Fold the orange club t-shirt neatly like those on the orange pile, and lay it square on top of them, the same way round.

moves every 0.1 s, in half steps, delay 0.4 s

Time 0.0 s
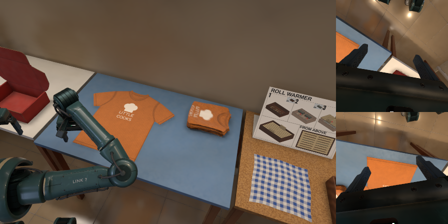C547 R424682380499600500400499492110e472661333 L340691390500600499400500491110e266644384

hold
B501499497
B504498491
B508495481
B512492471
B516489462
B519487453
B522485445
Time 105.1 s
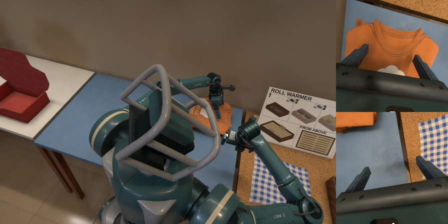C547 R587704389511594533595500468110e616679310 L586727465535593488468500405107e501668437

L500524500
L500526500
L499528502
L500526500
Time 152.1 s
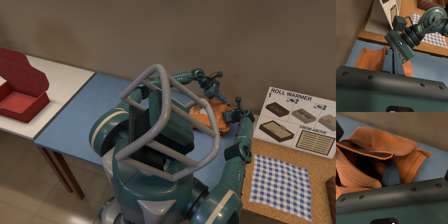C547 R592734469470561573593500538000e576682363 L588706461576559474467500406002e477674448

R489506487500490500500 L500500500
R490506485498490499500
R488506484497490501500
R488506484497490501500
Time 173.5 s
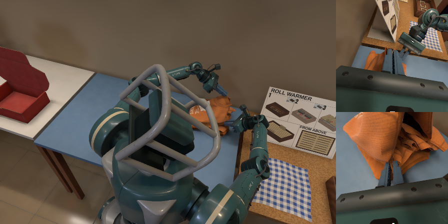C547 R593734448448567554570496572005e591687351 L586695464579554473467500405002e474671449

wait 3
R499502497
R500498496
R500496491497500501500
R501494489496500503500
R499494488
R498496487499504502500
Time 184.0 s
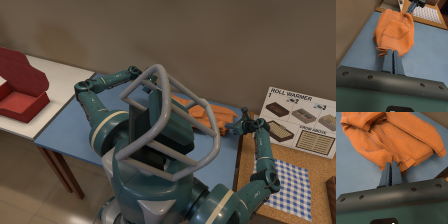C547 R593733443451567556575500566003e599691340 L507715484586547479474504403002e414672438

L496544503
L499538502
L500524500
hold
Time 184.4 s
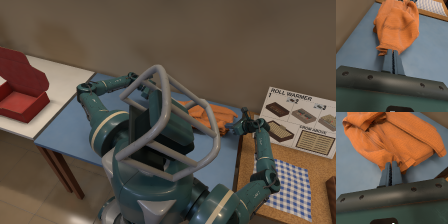C547 R593733443451567556575500566003e599691340 L505726484585549480475504403002e416675439

hold
hold
hold
hold
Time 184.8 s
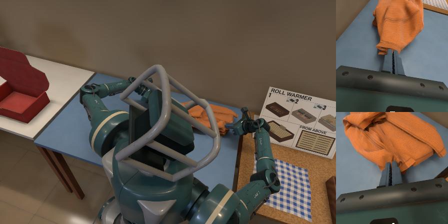C547 R593733443451567556575500566003e599691340 L505734485585550480475504403002e418679439

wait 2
L500514500
L500528500500500500510
L500532500500500500507
L499528502500500500515
L499520502
L497514501500500500519
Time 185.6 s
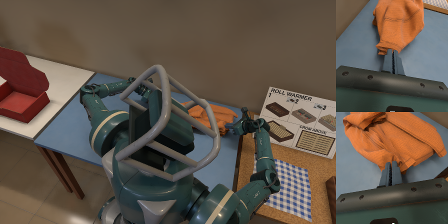C547 R593733443451567556575500566003e599691340 L505735485584550480475504403002e418679439

L492502502
L489494503
L486486504501500503500
L488480505
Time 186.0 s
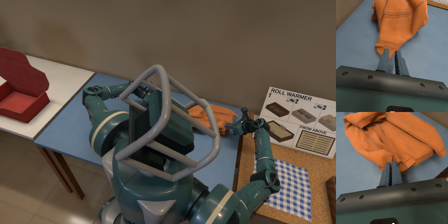C547 R593733443451567556575500566003e599691340 L504741485584550480475504403020e420682439

L489474503501500503500
L492468502501500503504
L495462502503500504500
L502458501503500504500
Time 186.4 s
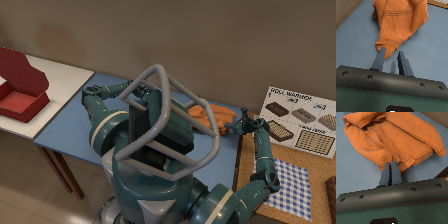C547 R593733443451567556575500566003e599691340 L502740485584550480475504403030e419681439

L513450498502498505500
L525442495502498505504
L539436491504498505500
L550436488504498505500
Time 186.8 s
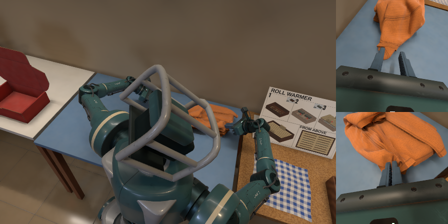C547 R593733443451567556575500566003e599691340 L501733486583552481475505403034e416677438

L555442486504498505500
L559450486503498504503
L564462486503496504500
L564470486504496505500
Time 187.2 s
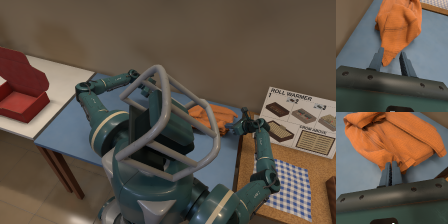C547 R593733443451567556575500566003e599691340 L506722485581556483476506403038e415673438

L568476484504496505500
L569480485504496505500e541492522
L569484485504498505500
L566488487504498502503
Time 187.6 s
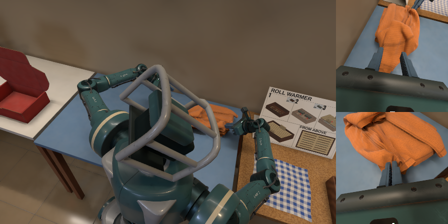C547 R593733443451567556575500566003e599691340 L518711482580559486478507403041e418672441

L559494486504498502500
L551496489
L532496492502498501500
hold
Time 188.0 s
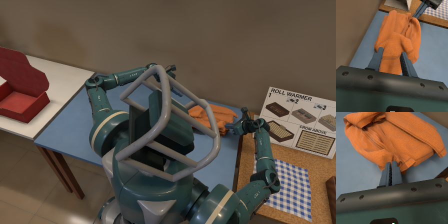C547 R593733443451567556575500566003e599692340 L532707479578562490479510403041e426671445

hold
hold
L520502497
L540502494502498501500
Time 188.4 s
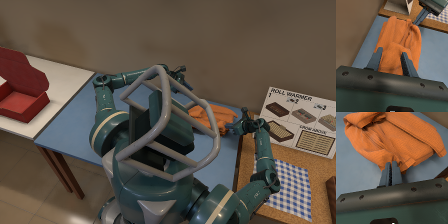C547 R593733443451567556575500566003e599691340 L543706477577563492480511403044e434671447

L555504491504498502500
L560504489504496502500
L566506487504496502500
L572508488504496502500
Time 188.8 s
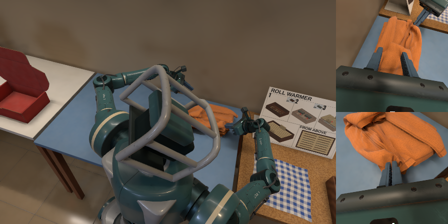C547 R593733443451567556575500566003e599691340 L544706477577563492481511403044e434671448

L576512488504496500500
L578514489504494500500
L578516489506494501500
L580516490506494501500
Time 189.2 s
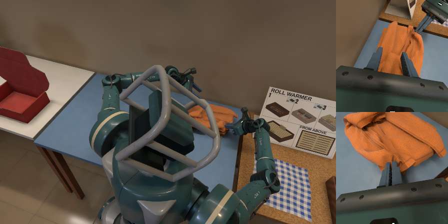C547 R593733443451567556575500566003e599691340 L557707474576564495483514402044e445671450

L578520489504496502500
L577522491504496502500
L572530493504496500500
L569536494506496501500
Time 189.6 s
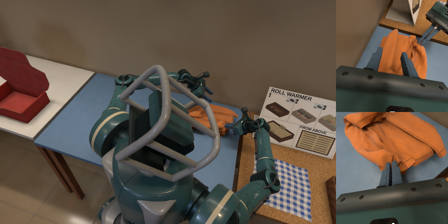C547 R593733443451567556575500566003e599691340 L573710472576565500486517402044e459672451

L565542496504496502500
L563544497504496502500
L554546497504496500500
L549542497504496500500
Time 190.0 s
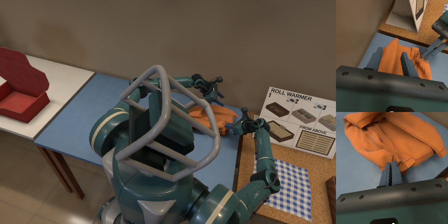C547 R593733443451567556575500566003e599691340 L589714470575566504488520403044e476673448

L541540499
L536532501502498501500
L520520501
L507508499
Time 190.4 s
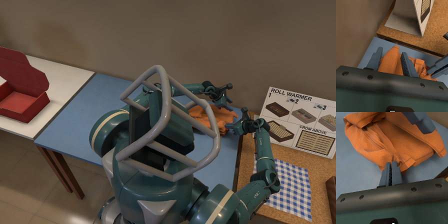C547 R593733443451567556575500566003e599691340 L603723469574566508490522403044e491677441

hold
hold
L504506500
L507516499
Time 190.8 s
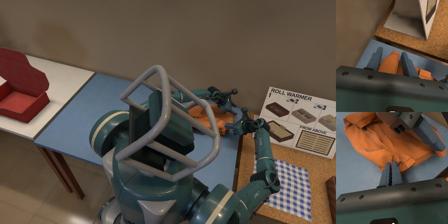C547 R593733443451567556575500566003e599691340 L610730469574567510491524403044e501681434

L511524497
L513526498
L514526499
L513526500500498500500
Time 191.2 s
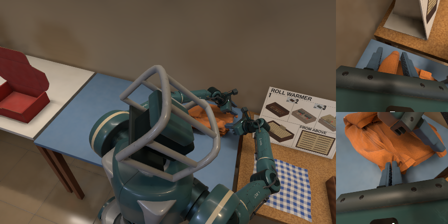C547 R593733443451567556575500566003e599691340 L610730469574567510492524403044e502681434

L513520500e550494445
L508518498e552488444
L503510495e534490461
Le512496486
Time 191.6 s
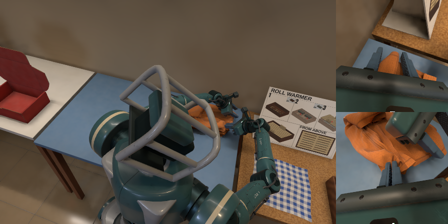C547 R593733443451567556575500566003e599691340 L613736469574567510492524403044e508683428

L499500502
L499502502500500500490
hold
L500500500
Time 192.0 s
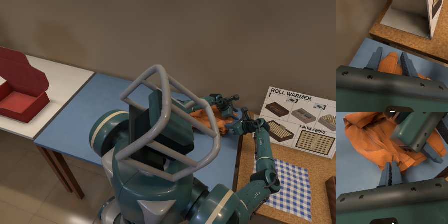C547 R593733443451567556575500566003e599691340 L614739468574567510492524403044e517682418

hold
L500500500500500500490
L500500500
hold
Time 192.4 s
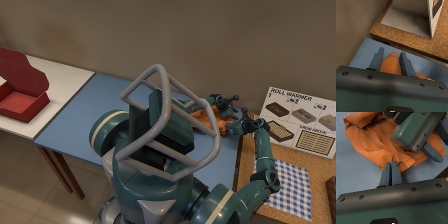C547 R593733443451567556575500566003e599691340 L614739468574566511493524403034e516682418

hold
hold
hold
hold
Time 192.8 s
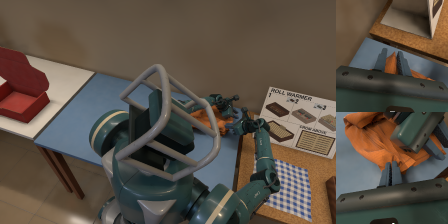C547 R593733443451567556575500566003e599691340 L614739468574566511493524403024e517682418

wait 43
L500500500500500500490
hold
hold
hold
hold
hold
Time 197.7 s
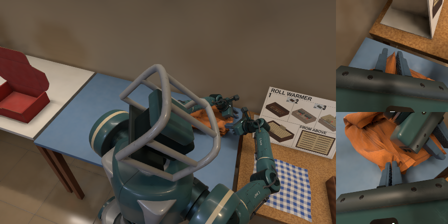C547 R593733443451567556575500566003e599691340 L614739468574566511492524403017e517682418

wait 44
L500500500500500500493
hold
hold
hold
hold
hold
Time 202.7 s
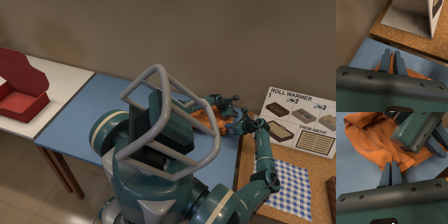C547 R593733443451567556575500566003e599691340 L614739468574566511492524403007e517682418

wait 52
R500498500 L501486507501500498500e468508535
R499494497 L492482502
R497488496502500501500 L482482500501500498495
R494484494 L479484493499500497500
R493484492503500504500 L482474495
R490482488 L479470498499500497500
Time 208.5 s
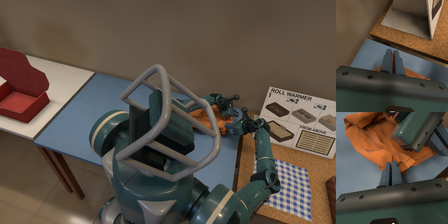C547 R593733443451567556575500566003e599691340 L614737469574566511493525403005e515682420

R490476485 L473466499500500496500
R486472484504500502500 L471466498
R481468481506500506500 L469460499500498496500
R474464477507502508500 L465454497498498495500
